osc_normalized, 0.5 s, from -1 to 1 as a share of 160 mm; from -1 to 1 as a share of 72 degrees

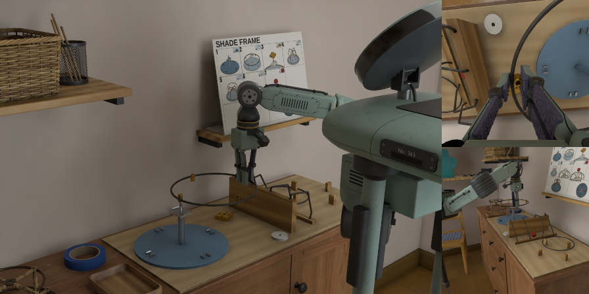R 657 35 186, 0 1 -100, -4 100 1, 16. Camera -608 977 761, 79 -53 -29, -56 -83 1

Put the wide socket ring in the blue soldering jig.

[0.146, 0.378, -0.446, 0.004, -0.001, 0.053, 1.00]
